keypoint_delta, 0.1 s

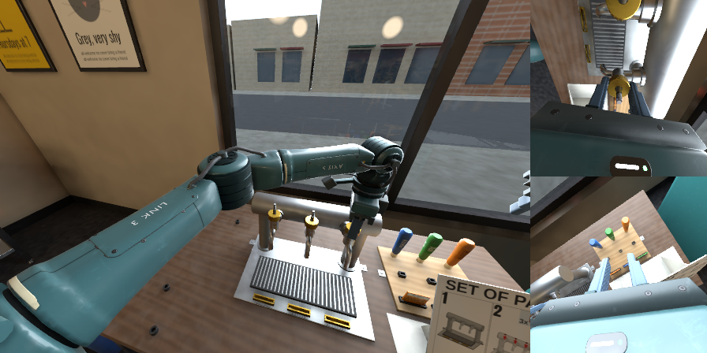R 513 229 255, 31 85 42, 82 -1 -58, 31. L 229 350 329, 1 100 1, 44 -1 90, 35. Base. Head 15 30. Camera 609, 0 51 86, 100 0 0

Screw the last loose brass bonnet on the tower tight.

R500500500 L500500500511500480489500523
